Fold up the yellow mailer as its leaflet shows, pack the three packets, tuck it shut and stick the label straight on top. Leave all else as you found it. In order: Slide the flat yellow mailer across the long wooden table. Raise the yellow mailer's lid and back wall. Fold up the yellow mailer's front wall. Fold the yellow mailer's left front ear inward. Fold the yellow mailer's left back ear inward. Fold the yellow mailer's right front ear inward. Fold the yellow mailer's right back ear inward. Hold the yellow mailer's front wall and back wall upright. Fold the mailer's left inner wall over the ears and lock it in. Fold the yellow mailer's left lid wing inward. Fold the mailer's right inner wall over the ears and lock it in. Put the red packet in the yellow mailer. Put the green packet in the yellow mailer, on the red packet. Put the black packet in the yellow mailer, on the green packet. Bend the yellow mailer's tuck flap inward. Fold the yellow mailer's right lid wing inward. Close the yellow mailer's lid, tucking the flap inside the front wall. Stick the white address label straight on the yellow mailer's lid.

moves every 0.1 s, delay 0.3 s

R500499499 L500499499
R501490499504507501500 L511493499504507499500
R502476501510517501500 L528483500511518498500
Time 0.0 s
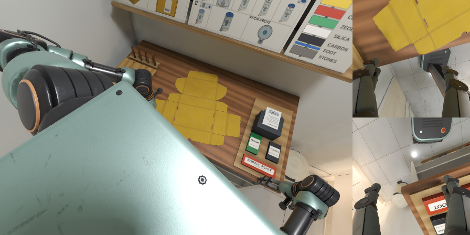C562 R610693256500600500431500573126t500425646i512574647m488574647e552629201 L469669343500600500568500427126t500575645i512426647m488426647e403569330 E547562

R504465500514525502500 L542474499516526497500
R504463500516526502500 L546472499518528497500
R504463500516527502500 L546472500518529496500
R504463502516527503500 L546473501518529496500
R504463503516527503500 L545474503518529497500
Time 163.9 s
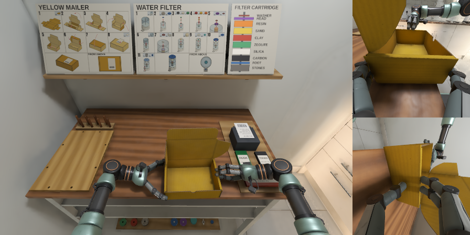C541 R548662338408537513462407498027t500481646i512526648m488525648e591627253 L488667337596528500500500400126t500583640i512418641m488419641e435632259 E500541

Ri500479494m500483496
Ri500478494m500483496
R499504498i500478493m500482495
R500491498i500477493
R500483498i500478492m500483494
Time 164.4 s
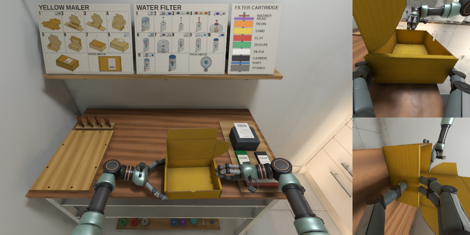C541 R548661338408537513462407498025t500481646i512523648m488522648e591627253 L489667337596528500500500400126t500583640i512418641m488419642e435632260 E500541

R500486498i500482493
R499493498500499499500t500502499i500491496m500501500 Li500523508
Ri500506502m500510503
Ri500510504m500512504
Ri500513505
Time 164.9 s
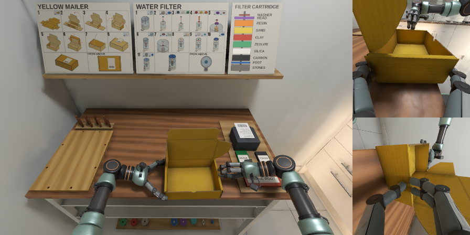C541 R548657337409539513460408499006t500480646i512503642m488505643e593627251 L489667336596528500500500400126t500584640i512419642m488420642e435632258 E500541

Rt500500499i500512503m500506501
R499497499500500496500t500498500i500510502m500505501
R499495499500500490500i500506501
R497495498500500482500t500497500i500504500m500503500
R495496498500499475500t500498500i500502500
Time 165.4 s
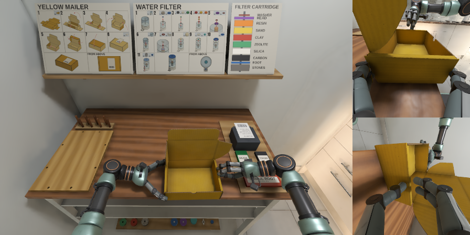C541 R548656337409540512460408499017t500481645i512514646m488516646e593627251 L489667336596528499499500400126t500584640i512419642m488420642e435632259 E500541

R494497498500499472500
R494498499500499470500
R494503499499499471500
R494509498499499471500t500501500i500499500m500499500
R495516498498499473500t500503499i500498499m500498499
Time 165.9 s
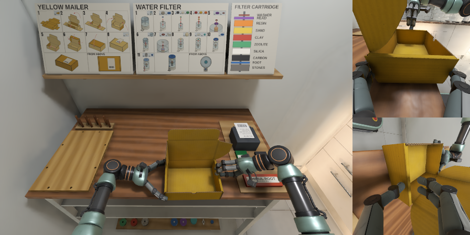C541 R546655337426567511433426499025t500478645i512520646m488520646e590628252 L489667336596528499499500400126t500584640i512419642m488420642e435632259 E500541

R495521497498499474500t500501500i500499500m500499500
R496525497498499478500t500503499i500497499m500497499
R497528497498499483500t500500501i500500501m500500501
R498521498499499490500t500503501i500496501m500496501 L500499499
Rt500503501
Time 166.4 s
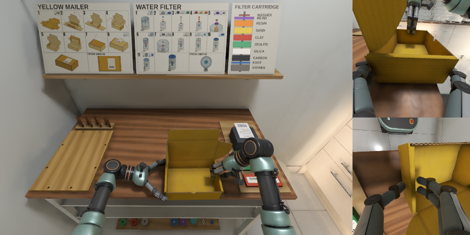C541 R545662336465593509406465498023t500480645i512519646m488519646e566633256 L489667336596528499499500400126t500584640i512419642m488420642e435632259 E500541

Rt500505500i500495500m500495500
R501499500t500506500i500494500m500494500 Lt500473509i500522508m500525508
Rt500506500i500494500m500494500
Rt500500499i500494500m500494500
Rt500499499i500494499m500494499
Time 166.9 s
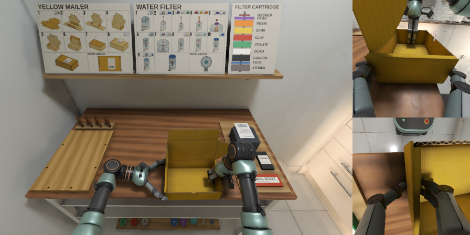C541 R544670336481598507402481498015t500483646i512515647m488516647e555633255 L489667336596528499499500400126t500584640i512419642m488420642e435632259 E500541

Rt500506498i500496499m500497499
Rt500519493i500490495m500490495
Rt500528486i500483491m500483491
Rt500530483i500479489m500479489
Ri500479489m500479489
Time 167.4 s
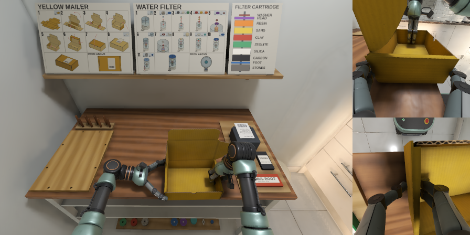C541 R545670336481598507402481498008t500484646i512509647m488509647e556633255 L489667336596528499499500400126t500584640i512419642m488420642e435632259 E500541

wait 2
R500501499
R500504499
R500505499
R500507499
R500508499
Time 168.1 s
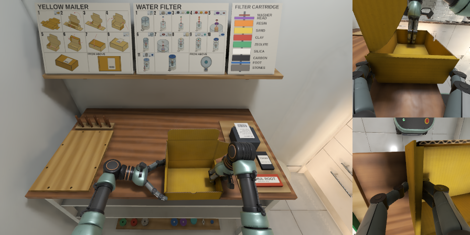C541 R545670336481598507402481498003t500488645i512508646m488509646e556633255 L489667336596528499499500400126t500584640i512419642m488420642e435632259 E500541

hold
hold
Li500521507m500526508
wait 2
R500506499t500525486i500480490m500480490
R500505499t500517492i500487494m500487494
R500504499t500506497i500495498m500495498
R500502499t500499500i500501500m500501500
R500501499t500498500i500502500m500502500
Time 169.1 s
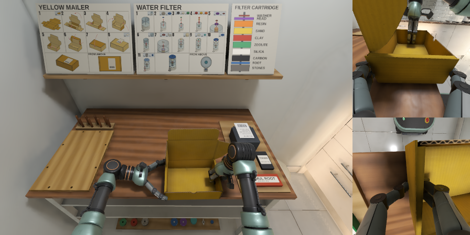C541 R545671337481598507402481498003t500489645i512509646m488509646e556633256 L489667336596528499499500400126t500584640i512420642m488420642e435632260 E500541

R500499499t500499500i500501500m500501500
R500497498t500499500i500501500m500501500
R500493498500501501500t500496500i500504500m500504500
R502480499501501510500t500492500i500508500m500508500
R504466500502501520500t500495500i500504500m500504500
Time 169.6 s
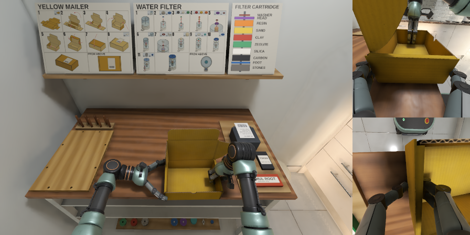C541 R545670336481598507402481498009t500486645i512511646m488511646e556633255 L489667336596528499499500400126t500584640i512420642m488421642e435632259 E500541

R507463501503501526500t500494500i500507500m500507500
R509469501502501528500t500498500
R515475500499506523500t500496500i500507500m500507500 Li500519507
R526477498494515511500
R535481496489522501500t500495500i500506500m500506500 L504499502
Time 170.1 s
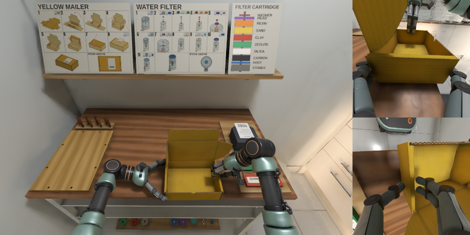C541 R545660337460591510409460498022t500479645i512517647m488518646e571632256 L489667336596528499499500400126t500584640i512420642m488421643e435632259 E500541

R539487495486526497500 L512499506
R540491495484528497500t500495500i500505500m500505500 L519499510500501500500
R540493495484529496500i500504500 L522499511
R539495496484529496500t500495500i500505500m500505500 L522499511500501500500
R539497497484529496500i500504500 L521499511500501500500
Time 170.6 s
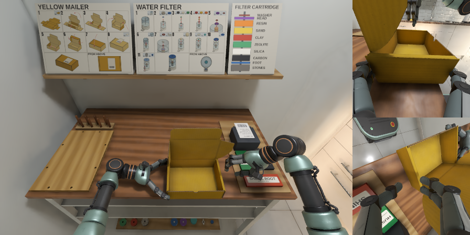C541 R561649336449585514422448534037t500472645i512526647m488527647e595625253 L492667338596527499499500400126t500584640i512420642m488421642e437632260 E500541

R539501499484529496500t500495500i500505500m500506500 L516499509
R539505501484529496500i500504500m500504500 L508499504
R539508502484529496500t500494500i500506500m500506500
R538508503484528496500m500504500
R539508503484529496500t500494500i500506500m500505500 L499499499
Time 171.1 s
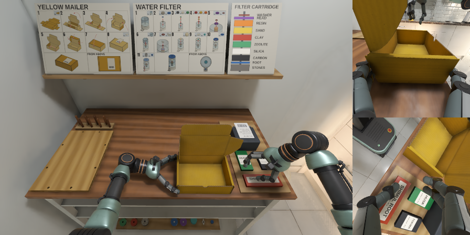C541 R579648335461591512445466576049t500467645i512532647m488532647e609616251 L502667343596527497497500400126t500584640i512420642m488421642e443628268 E500541

R539508503484529495500i500504500m500504500
R531507502488523496500
R515503500494512498500
hold
hold
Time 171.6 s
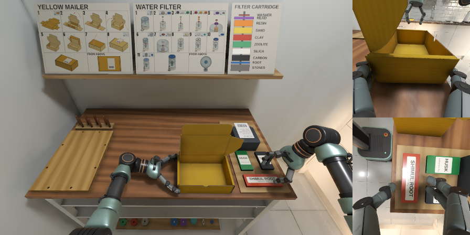C541 R601653336471596501494497600064t500459645i512540647m488539647e611612257 L502667343596528497497500400126t500584640i512420642m488421643e443628268 E500541

hold
hold
R498499500 L499499499
L498499499
hold
L498499499
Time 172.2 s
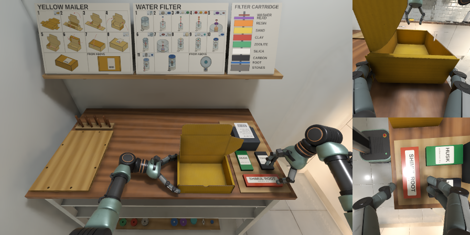C541 R604654336472596500500500600065t500458645i512540647m488540647e611611258 L502667343596528497497500400126t500584640i512420642m488421642e444628268 E500541

Lt500472510i500518507m500527508
hold
R498501499
R498511499
R497522499
R497526499
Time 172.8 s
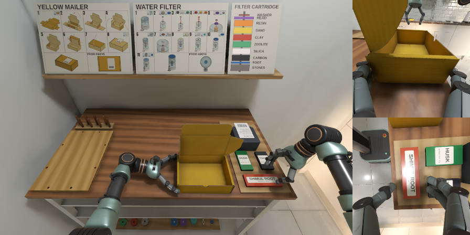C541 R603654337472596500500500600065t500458645i512540647m488540647e611611258 L502667343596528497497500400126t500585640i512420642m488421643e443628268 E500541

R498524499
R499521499
R499519499
R499511499
Lt500471510i500517506m500526508
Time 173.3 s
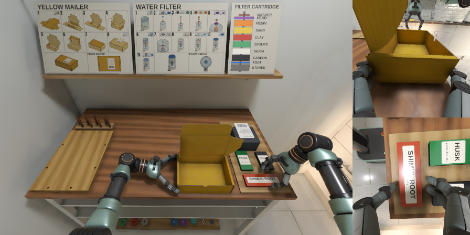C541 R603664337472596500500500600065t500458645i512540647m488540647e608615258 L502667343596528497497500400126t500585640i512420642m488421643e443628268 E500541

R499499499
Rt500504500i500496500m500496500
Rt500512500i500488500m500488500
Rt500505500i500497500m500496500
Rt500510499i500492499m500492499
Rt500515497i500489498m500488498
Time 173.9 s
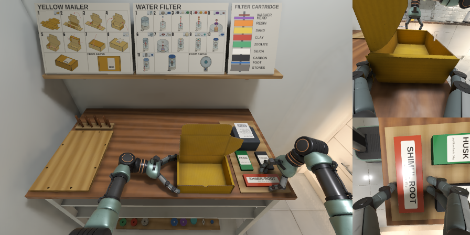C541 R603669337472596500500500600065t500458645i512540647m488540646e606616258 L502667343596528497497500400126t500585640i512420642m488421643e443628268 E500541

Rt500516497i500487498m500487498
Rt500517496i500486497m500486497
Rm500486497
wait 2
R499485499 Lt500470510i500516506
R498470499
R491456500503500499500
R480453499506501500500
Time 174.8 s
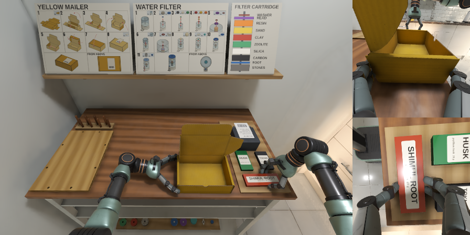C541 R603669337472596500500500600049t500467645i512533646m488533646e606616258 L502667343596528497497500400126t500585640i512420642m488421643e443628268 E500541

R464460498510501501500
R452471498512500503500
R443484499511499504500
R441493501508500504500
R438497503505500504500
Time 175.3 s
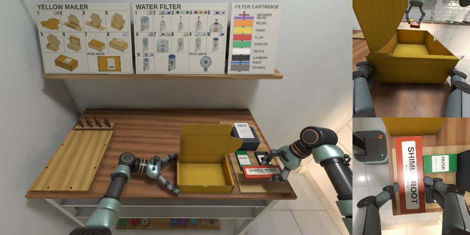C541 R595651337473596508501492600049t500467645i512533646m488533646e611613255 L502667343596528497497500400126t500585640i512420642m488421643e443628268 E500541

R439499504503499504500
R439499505502499504500
R439500504501499504500
R442503504499499503500
R448510504497499502500 Lt500469510i500515506
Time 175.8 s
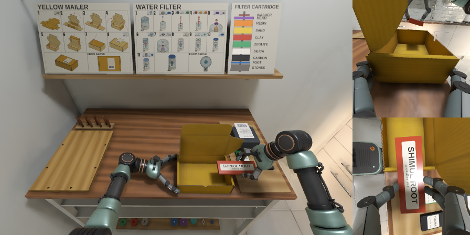C541 R566647339467592520501479598049t500467645i512533646m488533646e594625254 L502667343596528497497500400126t500585640i512420642m488421643e443628268 E500541

R465524504493500499500
R485536504490501496500
R497541503488501494500
R500539503489501494500
R500530501492500495500
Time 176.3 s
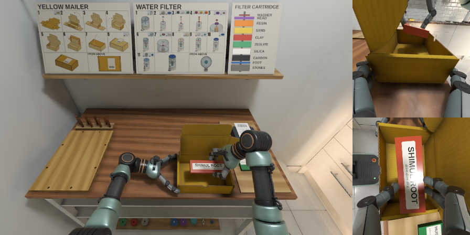C541 R539652341463592516501483599049t500467645i512533646m488533646e562632260 L502667343596527497497500400126t500584640i512419642m488421643e444628268 E500541

R500520500495500496500t500513497i500490498m500490498
R500509499t500504500i500497500m500496500
R500502499t500499500i500501500m500501500
Rt500498500i500502500m500502500
Rt500497500i500503500m500503500
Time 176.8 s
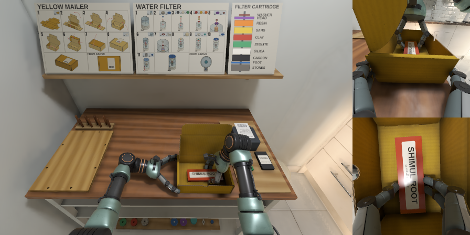C541 R538670342472596501501500600049t500467645i512533646m488533646e555630264 L502667343596528497497500400126t500584640i512419642m488421643e444628268 E500541

Rt500496500i500504500m500504500
Rt500493500i500506500m500506500
Rt500495500
hold
Ri500502500
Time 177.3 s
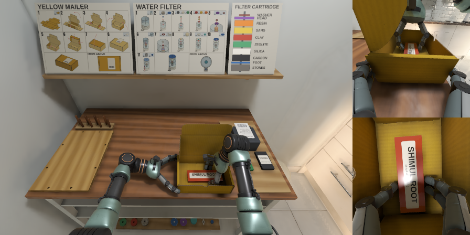C541 R538670342472596500501500600058t500462646i512537647m488537646e555630264 L502667343596528497497500400126t500584640i512419642m488421643e444628268 E500541

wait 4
R501499499
hold
hold
hold
R503475498507500503500
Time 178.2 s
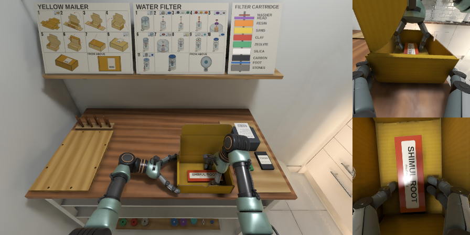C541 R538670342472596500501500600066t500458646i512541647m488541646e555630264 L502667343596528497497500400126t500584640i512419642m488421643e444628268 E500541

R508452497514500507500
R518445495516499508500
R529452493513499508500t500499500i500501500m500501500
R543469492507499505500
R555485491t500498500
R562494492498503501500t500499500i500501500m500501500
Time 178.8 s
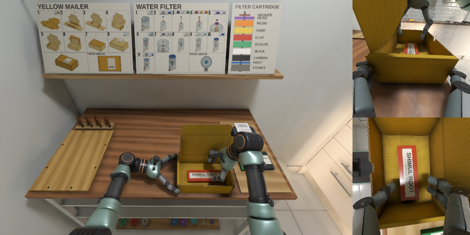C541 R541658342467594512502488599066t500458646i512541647m488541646e563632260 L502667343596527497497500400126t500584640i512419642m488421643e444628268 E500541

R561496494497507501500t500499500i500502500
R555497499496516501500m500501500
R546498505495525501500t500499500m500502500
R536499510495530501500
R528500511495530500500t500499500i500501500
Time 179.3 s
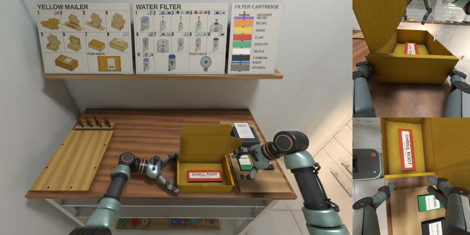C541 R568647339462590520506481598069t500456646i512542647m488542646e598623253 L502667343596528497497500400126t500584640i512419642m488421643e443628268 E500541

R524500512495530500500t500499500 Li500515506m500528508
R522500513495531500500t500499500i500501500m500501500
R518502513496530500500t500499500
R512504513496531500500t500499500i500501500m500501500
R505506513496531500500t500499500
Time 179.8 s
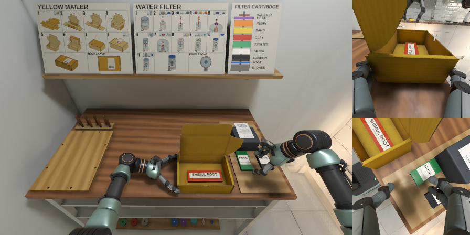C541 R587647344473592527552490585071t500455646i512544647m488544646e610615252 L502667343596528497497500400126t500584640i512419642m488421643e443628268 E500541

R497508514496531501500t500499500i500501500m500501500
R489511515496530501500t500499500i500501500
R483512515496530501500
R479514516496530501500
R478514515496529500500
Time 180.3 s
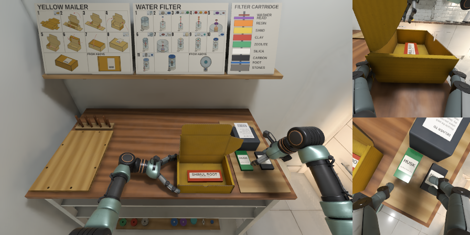C541 R593650351487594531588496547073t500454646i512544647m488545646e603619257 L502667343596528497497500400126t500584640i512419642m488421643e443628268 E500541

R485508509498519500500
hold
hold
hold
R501512498500501500500
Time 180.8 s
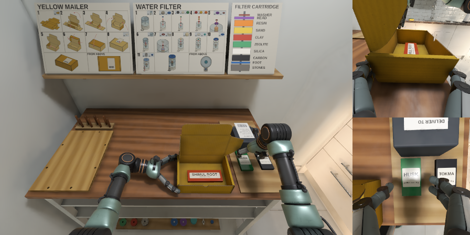C541 R585657359500596527600500501074t500454646i512545647m488545646e584625267 L502667343596527497497500400126t500584640i512419642m488421643e444628268 E500541

R501525498500503500500
R501530498
R501524499
R500515499
hold
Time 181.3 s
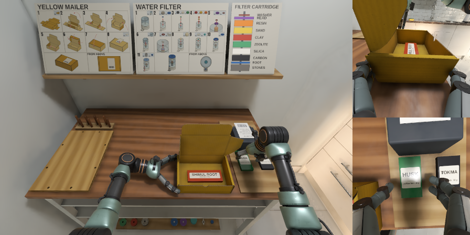C541 R585662359501596527600500498074t500454646i512545647m488545646e583626265 L502667343596528497497500400126t500584640i512419642m488421643e443628268 E500541

hold
Rt500504500i500496500m500496500
Rt500512500i500488500m500488500
Ri500488500m500488500
Rt500511500i500489500m500489500
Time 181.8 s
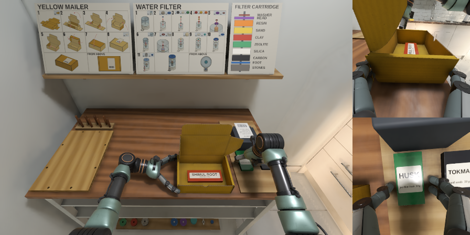C541 R585669359501596528600500497074t500454646i512545647m488545646e581627264 L502667343596528497497500400126t500584640i512419642m488421643e443628268 E500541

Rt500504499i500497500m500497500
Rt500509498i500494499m500493499
Rt500516496i500489498m500488498
Li500514505
Rt500517496i500486497m500485497
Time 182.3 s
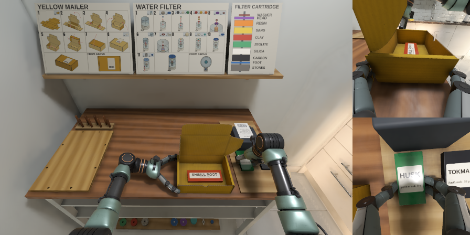C541 R585669359501596528600500497055t500463646i512535647m488536647e581627264 L502667343596528497497500400126t500584640i512419642m488421643e443628268 E500541

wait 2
R500485499
R501471497500498500500
R507463492502489499500
R512467485503479499500
R516472479504471499500
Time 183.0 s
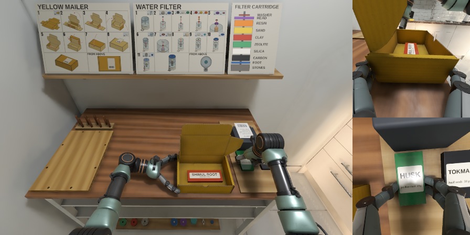C541 R585669359501596527600500497052t500465645i512534646m488535646e582626264 L502667343596528497497500400126t500584640i512419642m488420643e443628268 E500541

R516478478504469499500
R512483479504468498500
R506486481504468498500
R499489482504468498500
R493490483505468497500
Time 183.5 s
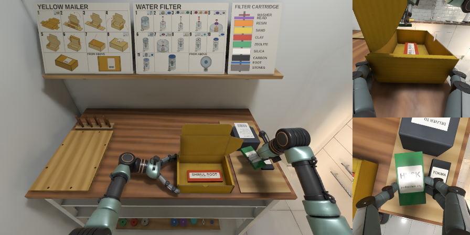C541 R591653352492595531594497533052t500465645i512534646m488535646e598621257 L502667343596528497497500400126t500584640i512419642m488420643e443628268 E500541

R487493484505469497500
R483495485505469497500
R477496486505468497500
R470497488505469497500
R458498492504472498500
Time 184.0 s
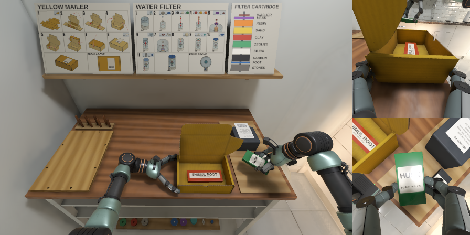C541 R590648343479593530562489577052t500465645i512534646m488535646e611615249 L502667343596528497497500400126t500584640i512419642m488420643e443628268 E500541

R448498496503477500500
R442499501502484501500
R440499504502490502500
R439500505501492502500
R442502505500493502500
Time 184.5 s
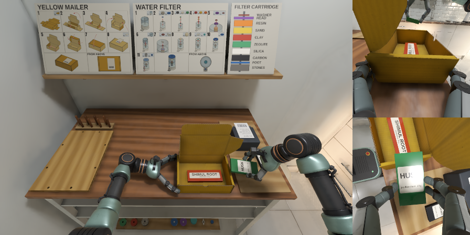C541 R572647338468592524516480597052t500465645i512534646m488535646e601622251 L502667343596528497497500400126t500584640i512419642m488420643e443628268 E500541

R455515505495495499500
R470528505490498496500
R486536504487500494500
R495536503487500494500
R500530502490500495500
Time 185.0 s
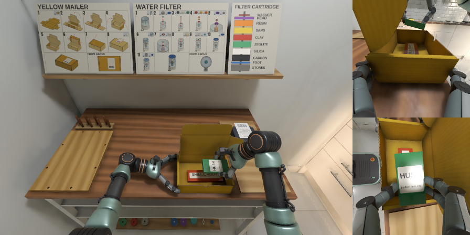C541 R544649341463591519502481598052t500465645i512534646m488535646e568632259 L502667343596528497497500400126t500584640i512419642m488420643e444628268 E500541

R500519501494500496500t500513497i500490498m500489498
R500509499498501497500t500504500i500497500m500496500
R500502498t500499500i500501500m500501500
Rt500498500i500502500m500502500
Rt500497500i500503500m500503500
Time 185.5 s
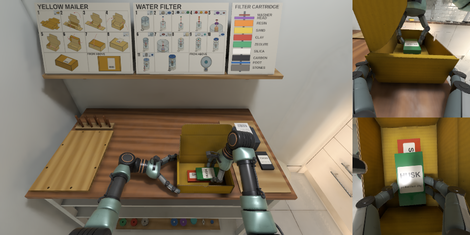C541 R540666342471596500501500600052t500465645i512534646m488535646e557630265 L502667343596528497497500400126t500584640i512419642m488420643e444628268 E500541

Rt500497500i500504500m500504500
Rt500493500i500507500m500506500
Rt500495500
hold
hold
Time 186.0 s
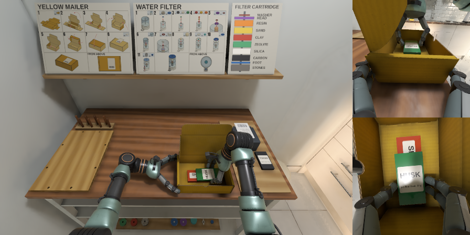C541 R540667342473596500502500600059t500461645i512537647m488538647e556630265 L502667343596528497497500400126t500584640i512419642m488420643e444628268 E500541

hold
hold
R502473498509499505500
R507450497518499509500
R526449493518499509500
R545466490511499507500t500499500i500501500m500501500
